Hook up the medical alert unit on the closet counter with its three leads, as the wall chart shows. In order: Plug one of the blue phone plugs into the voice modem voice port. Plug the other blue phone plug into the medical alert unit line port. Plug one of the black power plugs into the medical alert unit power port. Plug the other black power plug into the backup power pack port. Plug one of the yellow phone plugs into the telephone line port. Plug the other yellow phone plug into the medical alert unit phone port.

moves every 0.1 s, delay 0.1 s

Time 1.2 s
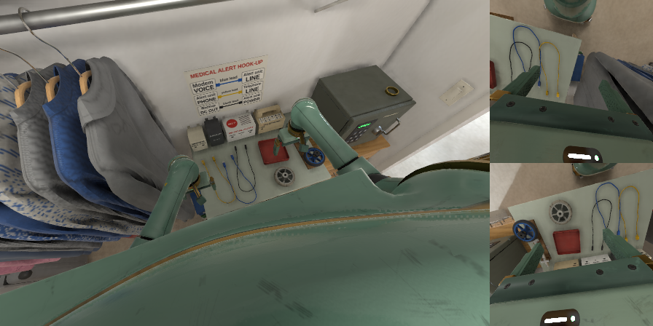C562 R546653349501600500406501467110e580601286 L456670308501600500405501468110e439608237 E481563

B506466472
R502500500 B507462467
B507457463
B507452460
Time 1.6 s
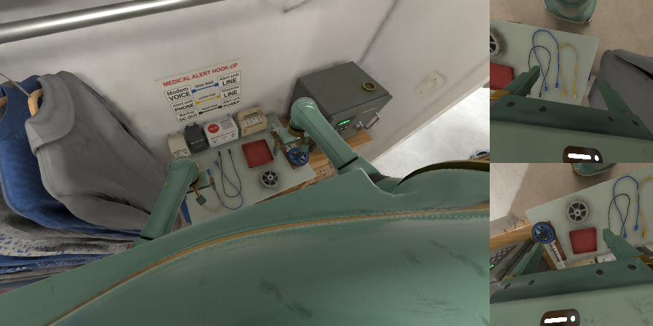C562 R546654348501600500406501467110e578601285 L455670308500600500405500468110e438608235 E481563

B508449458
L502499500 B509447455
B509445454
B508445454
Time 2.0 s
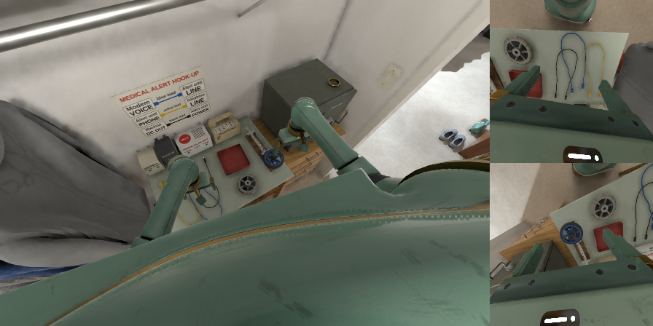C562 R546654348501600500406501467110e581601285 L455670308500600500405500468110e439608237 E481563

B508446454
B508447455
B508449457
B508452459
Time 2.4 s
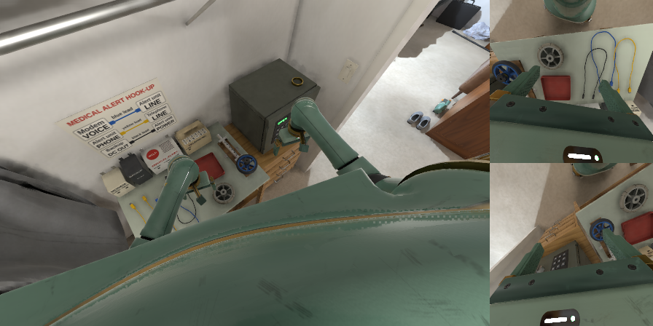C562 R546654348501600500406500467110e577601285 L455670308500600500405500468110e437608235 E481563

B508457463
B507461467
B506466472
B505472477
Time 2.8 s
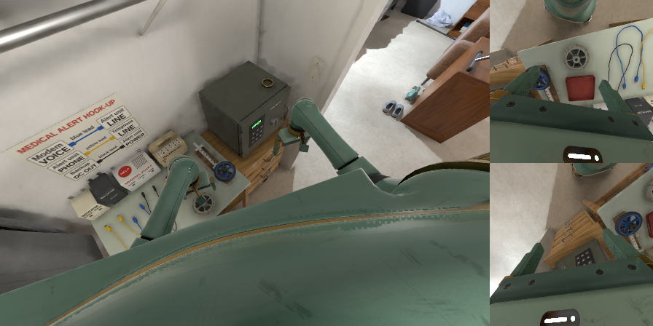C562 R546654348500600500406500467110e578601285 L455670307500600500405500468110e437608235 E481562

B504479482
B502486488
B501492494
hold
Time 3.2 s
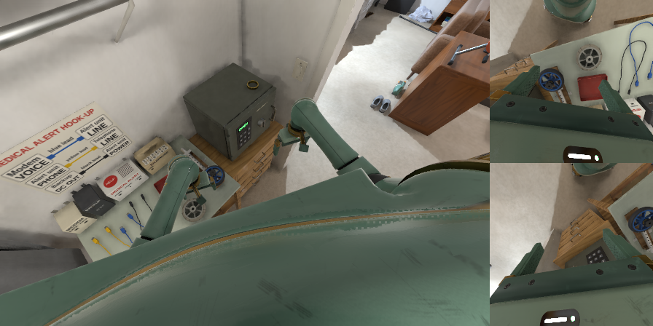C562 R546654348500600500406500467110e579601285 L455670307500600500405500468110e438608237 E481563

hold
hold
hold
hold
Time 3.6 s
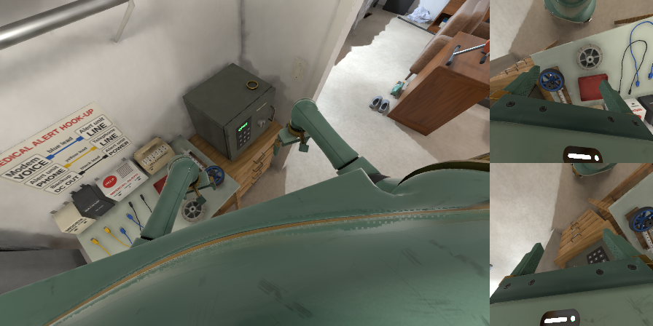C562 R546654348501600500406501467110e581601286 L455670308500600500405500468110e440608238 E481563

E503499
E518495
E546486
E580476
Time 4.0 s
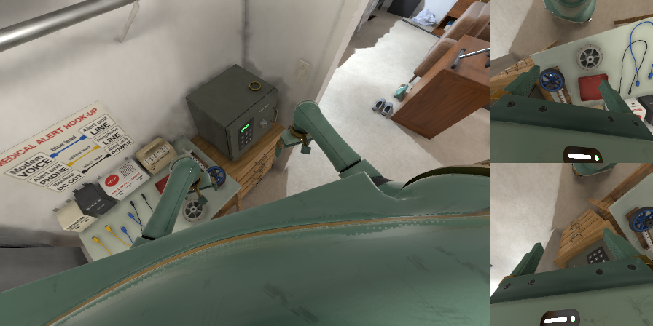C561 R550654346501600500404500471110e582601282 L458670309500600500404500471110e439608239 E483562

E612467
E635460
E646457
E645457
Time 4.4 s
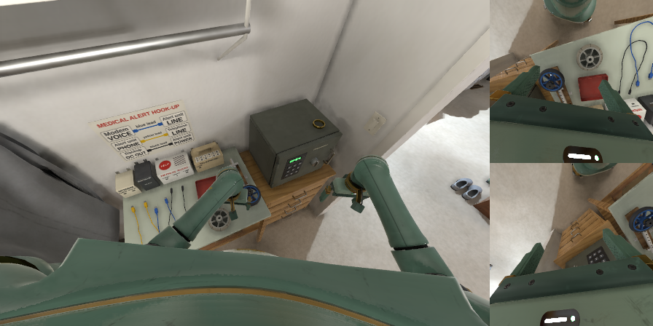C553 R595656309500600499402500517110e594603237 L495672318500600500402500518110e447610264 E510554

E632461
E607468
E573478
hold
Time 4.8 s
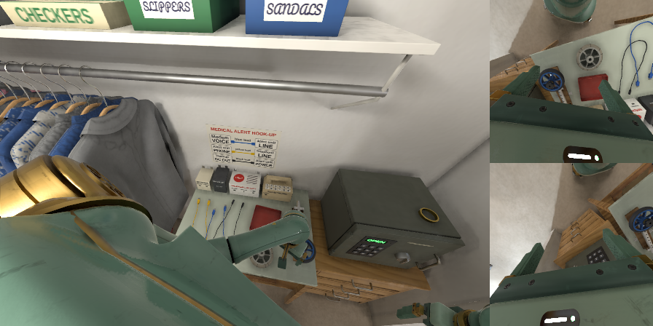C544 R620659246500600499425501566110e582606185 L540675305500600500425500567110e471613284 E541545

hold
hold
hold
hold
hold
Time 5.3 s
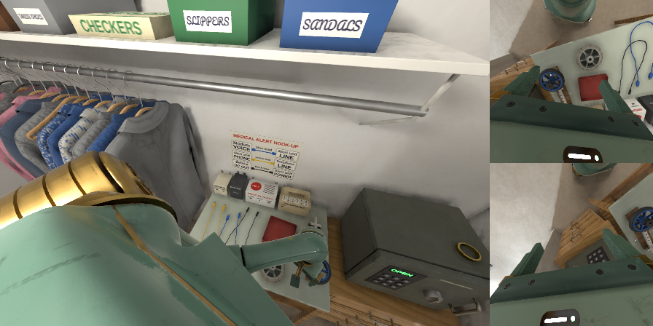C543 R621659235500600499431501573110e578607177 L546676301500600500432500573110e476614286 E547543

hold
L489493509502498499495
L477486520504496498485
L465480530505494497500
L458476536506493496491
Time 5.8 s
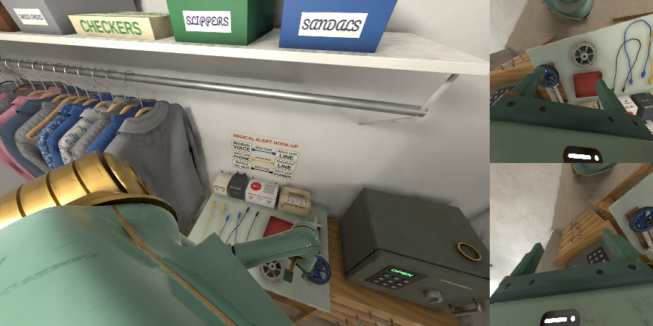C543 R621659235500600499431500573110e577607177 L540672306502600503429499570095e470614286 E547543

L454473538507492496500
L454473539508492496491e455496509
L454473539508492496500
L454473540507492496491
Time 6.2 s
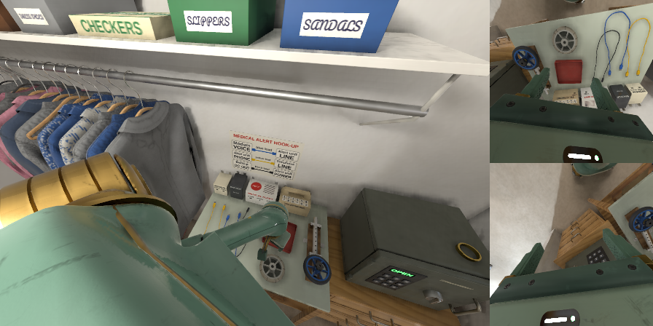C543 R621659235500600499431500573110e578607177 L522661322508599514421498562077e452614289 E547543

L454473540507492496500
L454472540507492496490
L454472539508492496500
L454472539508492496491
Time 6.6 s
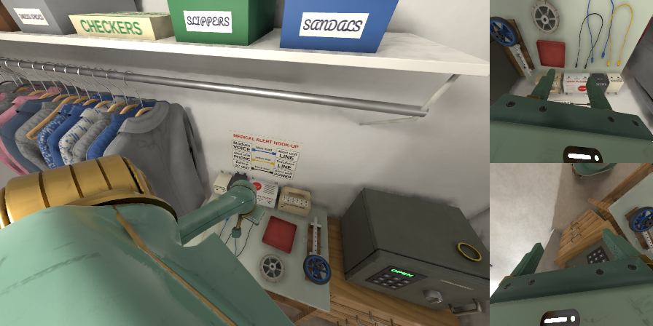C543 R621659235500600499431500573110e578607177 L502649339512596525414498552058e435610292 E547543

L454472539507492497500
L455472539507492496491
L455472539508492496500
L455473538508492496493
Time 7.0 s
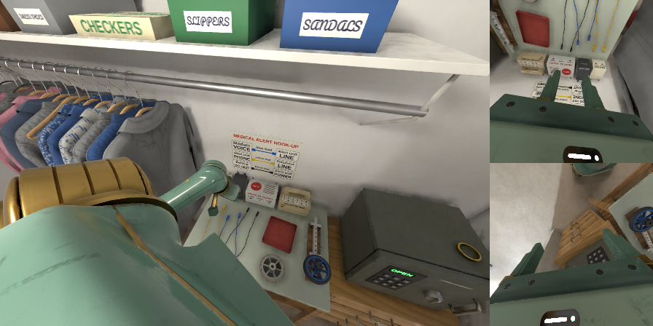C543 R621659235500600499431500573110e578607177 L483638356515592536409498541040e419602295 E547543

L459475534507493497500
L464478530506494497497
L474484522504495498500
L483489515503497499500
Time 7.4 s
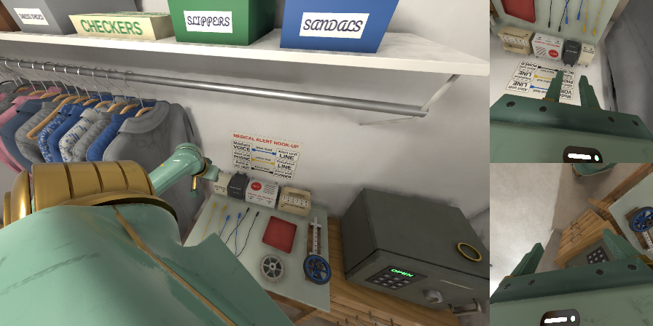C543 R621659235500600499431500573110e578607177 L466628370515588546405500532030e409594294 E547543

L492495507
L497498502501499500500
hold
hold
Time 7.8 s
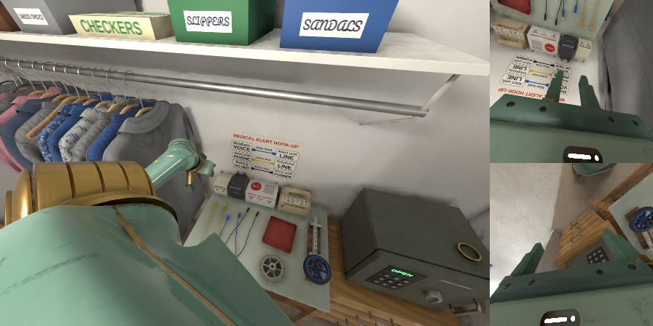C543 R621659235500600499431501573110e578607177 L463626373515587548405500530030e408593294 E547543

hold
R500501500 L500502500
R500504500e502504499 L500505500e499504501
R500508500e503507498 L500508500e498507502
R500511500e503511497 L500511500e498510502
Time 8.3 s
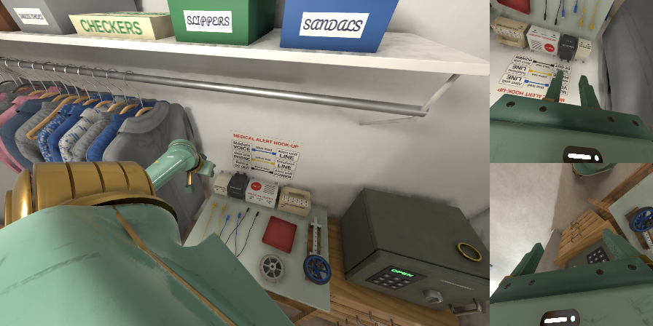C543 R621660235500600499431500573110e578607177 L463626373515586548404500530030e408593294 E547543

R500514500e503513497 L500513500e498512502
R500517500e503516497 L500517499e498515502
R500520500e503518498 L500520499e498517501
R500523500e502519498 L500523500e498519500
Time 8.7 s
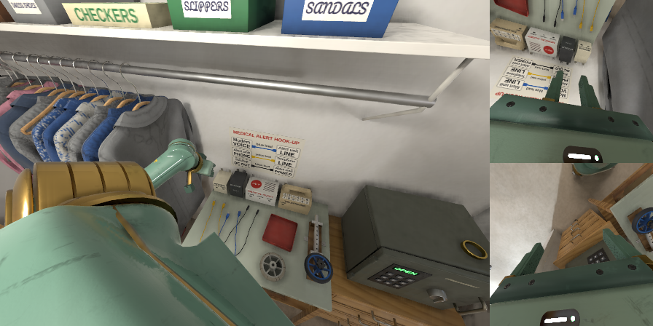C543 R621659235500600499431501573110e579606176 L463626373514587548404500530030e407592294 E547543

R500526499e502519498 L500526500e499520500
R500525499e502520498 L500525500e499520500
R500522500e502520498 L500522500e499520500
R500520500e502520498 L500520500e499520501
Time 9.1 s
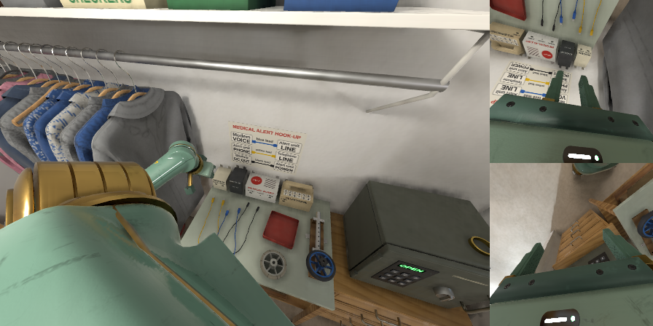C543 R621661234500600499431501573110e580606175 L463627373514587548404500530030e406592294 E547543

R499521500e502520498 L500521500e499520500
R499522500e501520499 L500521500e499520500
R500520500e501520499 L500520500e499519501
R500520500e502520499 L500520500e499519501
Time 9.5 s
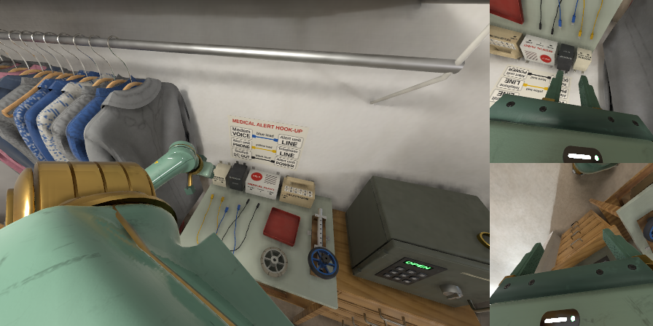C543 R621661234500600499431501573110e581605175 L463628373515586548404500530030e406591294 E547543

R500521500e502520499 L500521499e499520500
R500520499e502520498 L500520499e499520500
R500521499e502520498 L500521500e499520500
R500521500e502520499 L499521500e499520501
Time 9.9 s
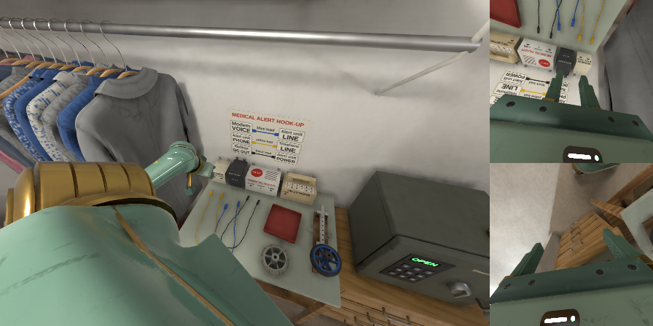C543 R620661234500600499431500573110e581604174 L463627372515586548404500530030e405590294 E547543

R500520500e502520499 L499520500e499519501
R500521500e502520499 L500521500e499520500
R500521500e502520499 L500521500e500520500
R500520500e502520499 L500521499e499520500
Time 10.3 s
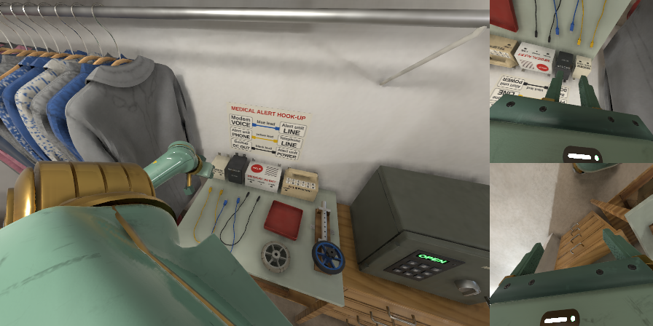C543 R620661234500600499431501573110e582604173 L462627372515586548404500530030e404590294 E547543

R500520500e502520499 L500520500e499519501
R500520500e502519499 L500520500e499519501
R500520500e503519499 L500519500e500519501
R500521500e502519499 L500521500e500520500
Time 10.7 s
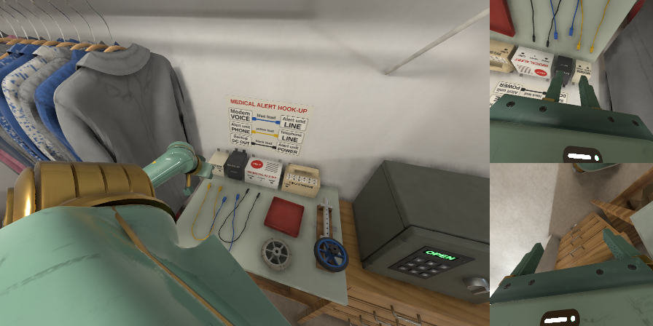C543 R620661233500600499431501573110e582603172 L462627372514587548404500530030e404589294 E547543

R500521499e502519499 L500521500e500519500
R500520499e502519499 L500520499e499519500
R500519500e503519499 L500519500e499518501
R500521500e503519499 L500521500e500519501
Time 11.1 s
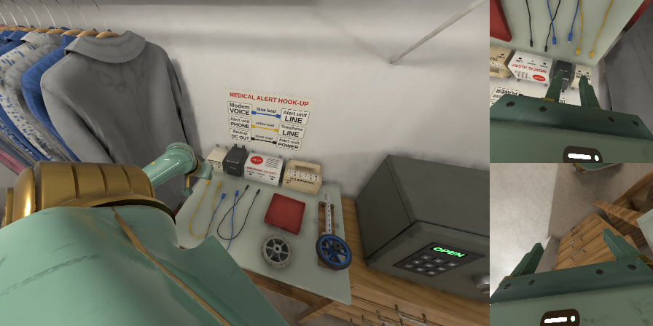C543 R619661233500600499431501573110e582603171 L461628371514587548404500530030e403588293 E547543

R500520500e503519499 L500520500e500519501
R500520500e503520499 L500520499e500519500
R500521500e503520499 L500521500e500519500
R500521499e503519499 L500521500e500519500
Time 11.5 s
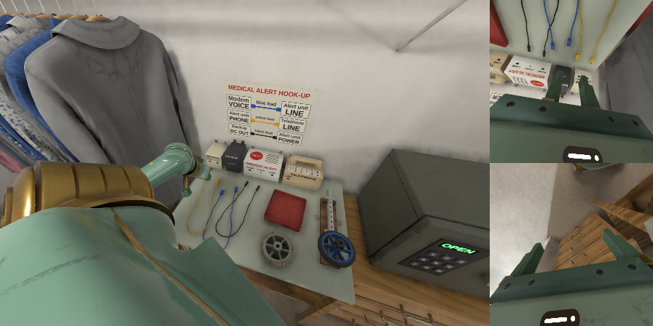C543 R618661232500600499431501573110e583602169 L460627370514587548404500530030e402588293 E547543

R500519500e503519498 L500519500e500518501
R499520500e504519498 L500519500e500518500
R500521500e504519499 L500521500e500519500
R500521500e504519499 L500521500e500519500
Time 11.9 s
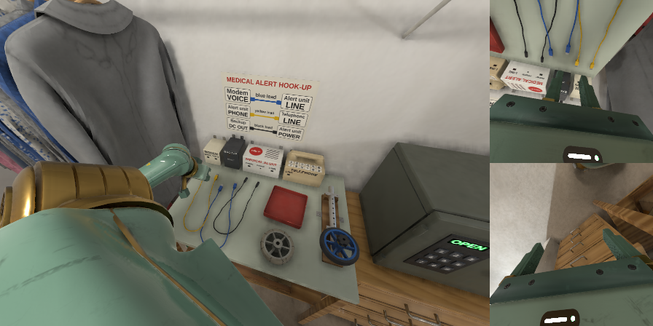C543 R617661231500600499431501573110e583601168 L459627369514587548404500530030e400587292 E547543

R500521499e504519498 L500521500e500519500
R500520499e505519498 L500520499e500519500
R499521500e505519498 L500521499e500519500
R500520500e506518498 L500521500e500518500
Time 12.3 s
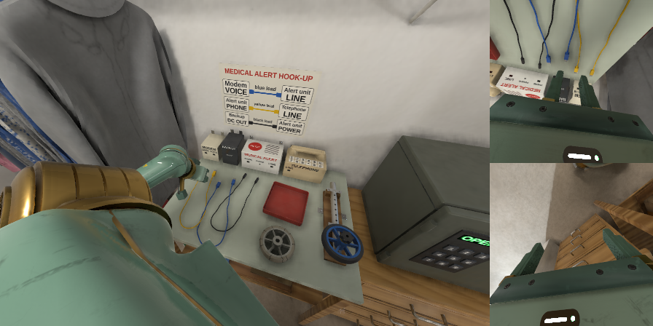C543 R615661229500600499431501573110e583600165 L457627367514587548404500529030e399586290 E547543

R500518500e506517498 L499519500e500517501
R500515500e507516497 L499515500e499516501
R500512500e507512497 L500511500e499513501
R500508500e506506498 L501508500e499508501
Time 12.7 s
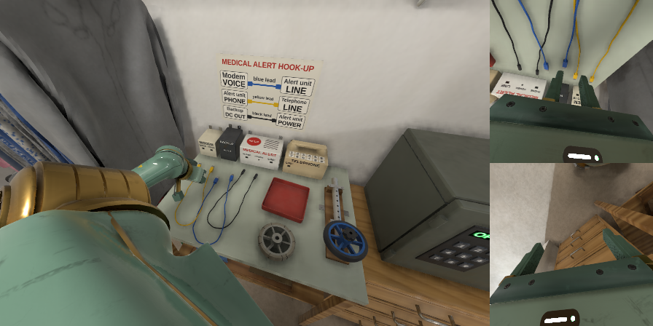C543 R613660227500600499431501573110e584599162 L455626366514587548404500529030e397584288 E547543

R500505500e505502499 L500505500e499503501
Re503499499
hold
hold
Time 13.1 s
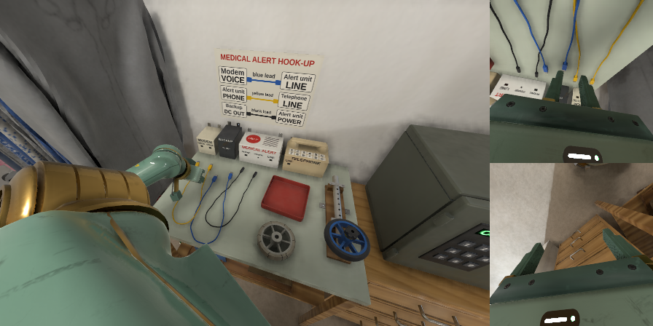C543 R613659227500600499431501573110e585597161 L455625365515586548404500530030e396583288 E547543

hold
L501501502
L505504511
R500500500 L511508522
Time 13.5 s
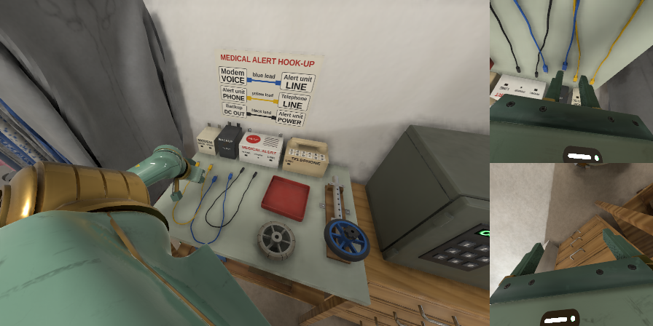C543 R613659227500600499431501573110e585597161 L455626365514587548404500530030e396583288 E547543

L516517531
L518524536
L516528532500500499500
L512527524
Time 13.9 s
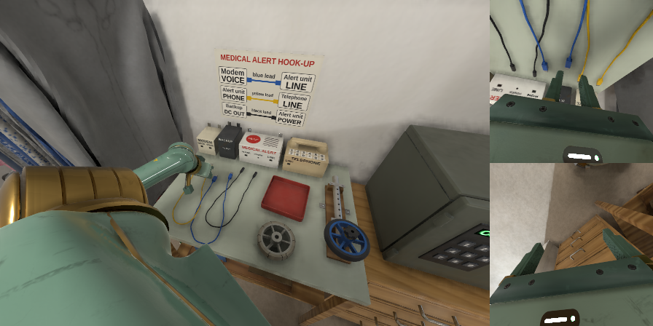C543 R613659227500600499431501573110e585597161 L461633377514587548404499529030e402586300 E547543

L508523516
L505516510
L503509504
hold
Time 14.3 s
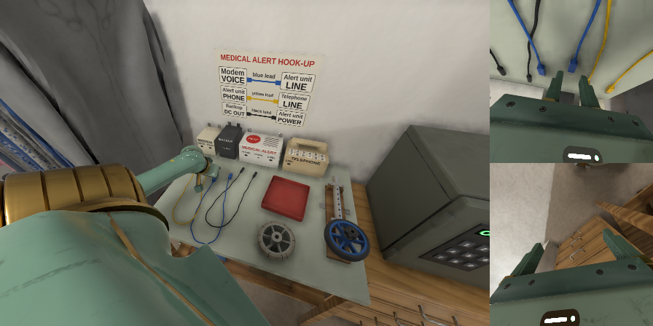C543 R613659227500600499431501573110e585597161 L465642385515587548404500529030e408589306 E547543

L500500499500499500500
hold
L500500500
L500501500500500500493
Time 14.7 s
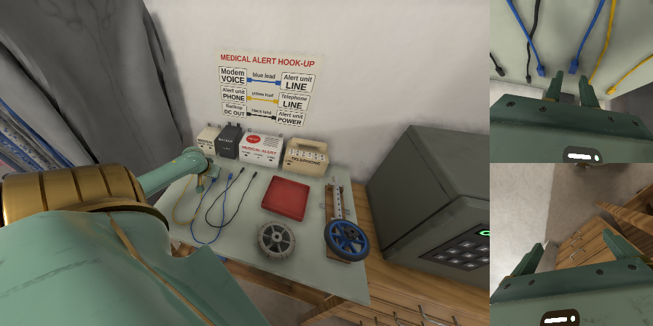C543 R613659227500600499431501573110e585597161 L465643386514587548404500529030e409590306 E547543

L499502500
L499504500
L500506500
L500506500
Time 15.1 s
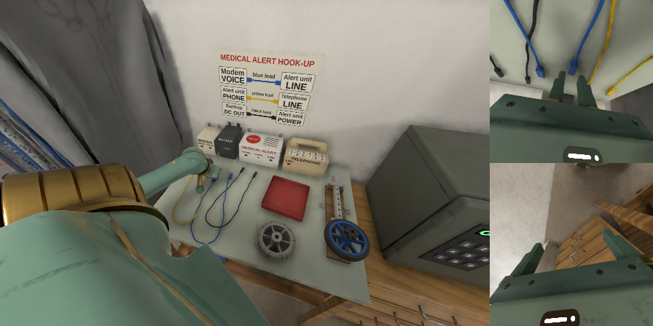C543 R613659227500600499431500573110e585597161 L465644386514587548404500529023e409590306 E547543

L500505500
L500505500
L500505501
L500506501
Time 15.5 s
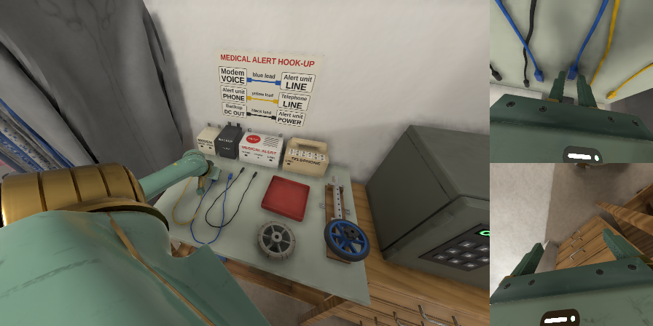C543 R613659227500600499431500573110e585597161 L465647386514587548404500529023e410591306 E547543

L499506500
L499506499
L500505500
L500506500500499500500
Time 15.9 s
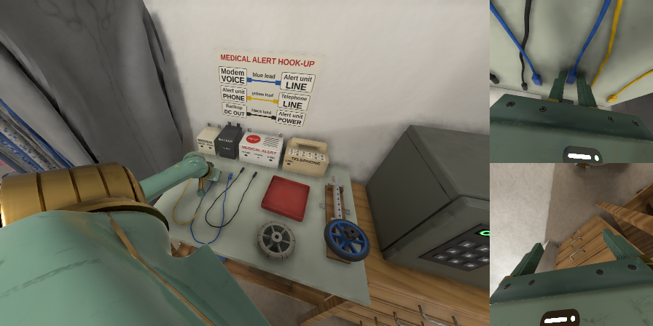C543 R613659227500600499431500573110e585597161 L465649386514587548404500529023e411592305 E547543

L500500500500500500500
hold
hold
hold
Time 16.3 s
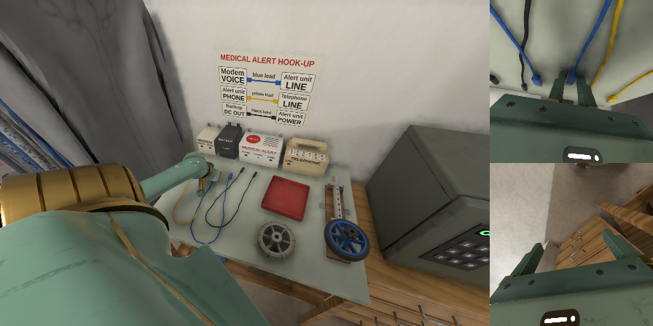C543 R613659227500600499431500573110e585597161 L465649386514586548404500529023e411592305 E547543

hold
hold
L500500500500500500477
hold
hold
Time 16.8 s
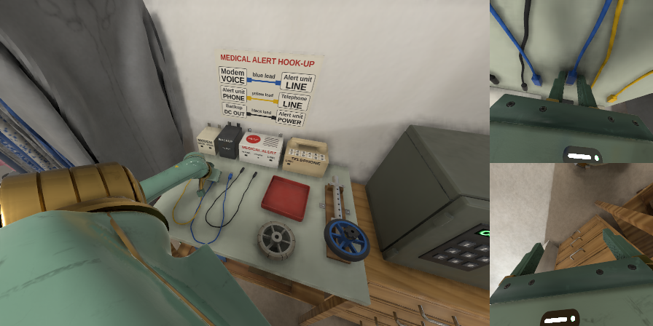C543 R613659227500600499431500573110e585597161 L465649386514586548404500529023e411592305 E547543

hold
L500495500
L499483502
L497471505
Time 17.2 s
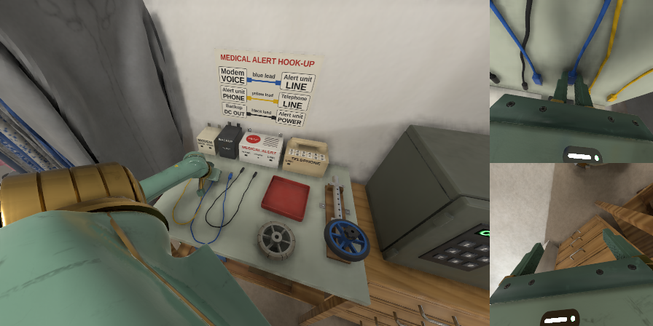C543 R613659227500600499431501573110e585597161 L465648386514587548404500529014e411592305 E547543

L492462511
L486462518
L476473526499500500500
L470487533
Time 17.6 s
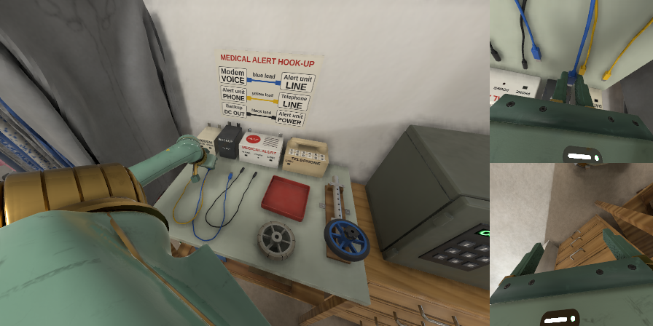C543 R613659227500600499431500573110e585597161 L461633392514587548404500529015e407585310 E547543

L472499538
L480508541
L492513540
L501514536501500500500
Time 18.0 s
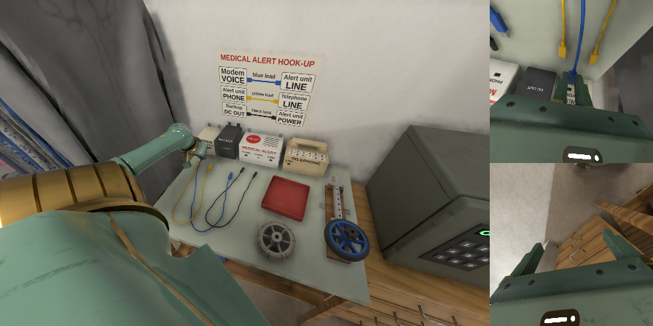C543 R613659227500600499431500573110e585597161 L451633406515587547404501529014e408580318 E547543

L504512526
L505508516
L503504507
hold
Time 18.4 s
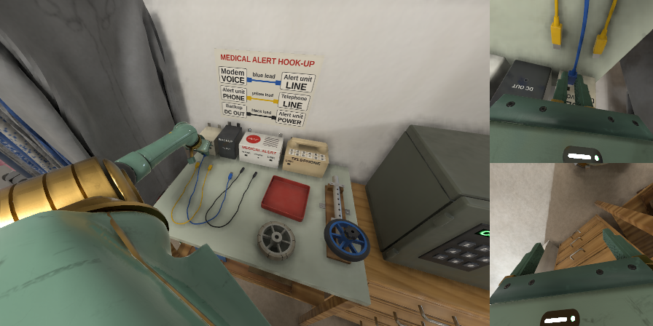C543 R613659227500600499431501573110e585597161 L452638419515587547404501529014e417581325 E547543

hold
hold
L501500501
L501500504
L501499505
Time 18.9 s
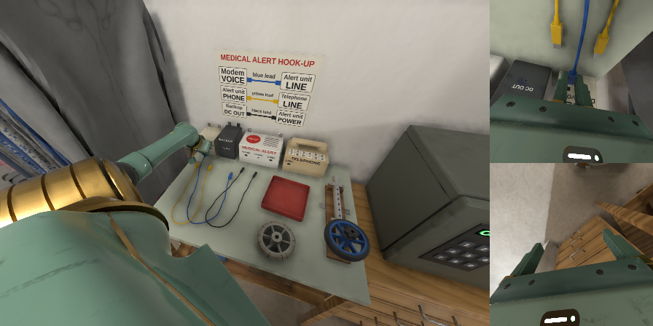C543 R613659227500600499431501573110e585597161 L452639419515587548404500529014e418581326 E547543

L502499506501501500500
L501500505
L502500505501500500500
L502499505
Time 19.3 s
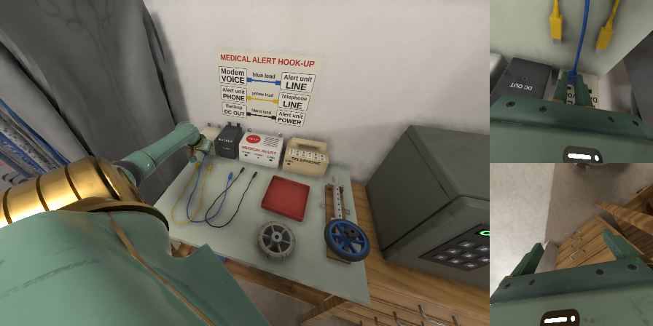C543 R613659227500600499431501573110e585597161 L453639421515586548405500530014e420581328 E547543

L502499506
L501499505
L501500505
L502500505
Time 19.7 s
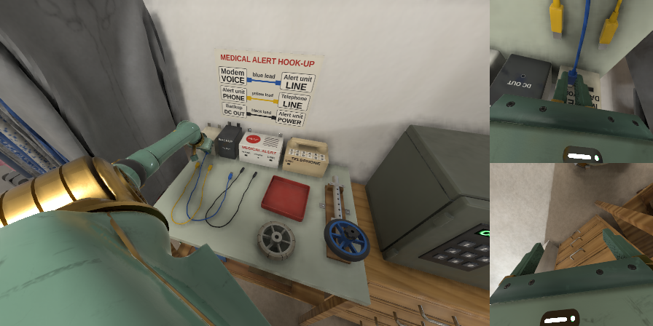C543 R613659227500600499431501573110e585597161 L454639424515586548404500530014e423581329 E547543

L502499506
L502498506501500500500
L502499507
L502499508
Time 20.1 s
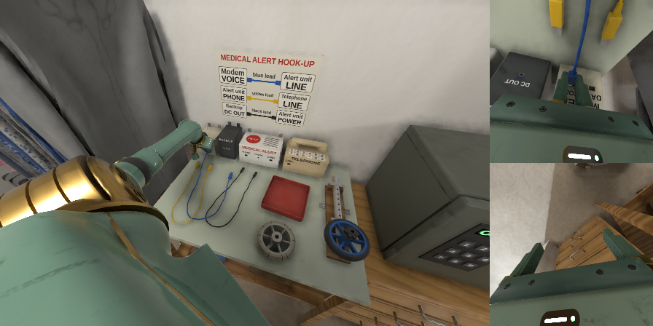C542 R613659227500600499431500573110e585597161 L454639426515587547405500530014e426581331 E547543

L502499510
L503499512
L500502502500500500500
L500500501502500500500
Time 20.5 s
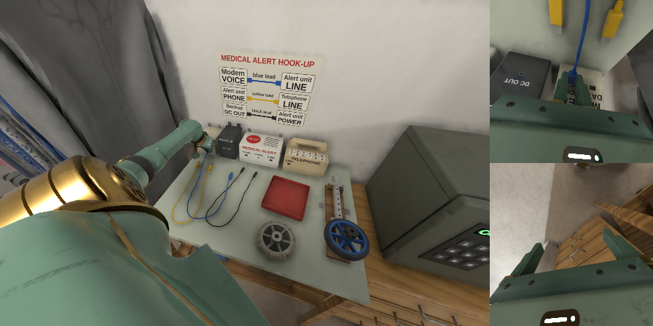C542 R613659227500600500431500573110e585597162 L455639427515587546405500530014e428581333 E547543

hold
hold
hold
hold
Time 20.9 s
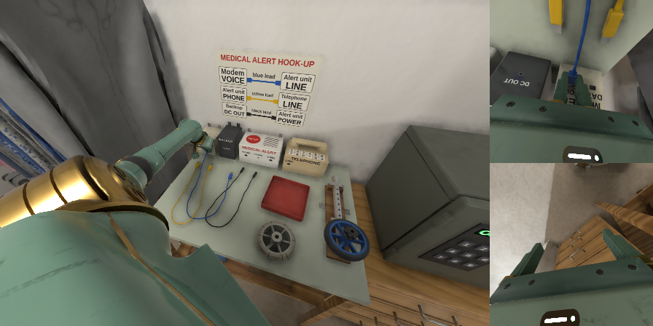C542 R613659227500600499431500573110e585597161 L454639426514587547405500530014e427581332 E547543

L501499500502500499500
L501499499
L500499498
hold
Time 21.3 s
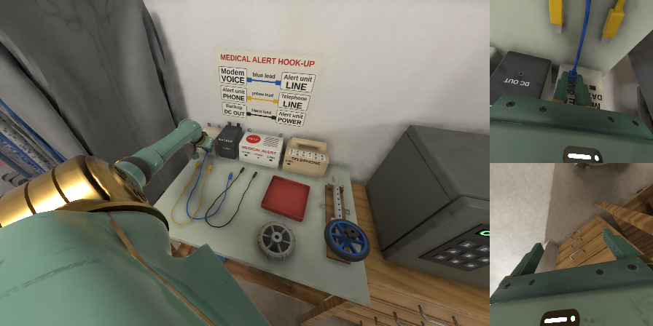C543 R613659227500600499431501573110e585597161 L454639426515587548405500530014e426581331 E547543

L501499498501500500500
hold
hold
L501499499
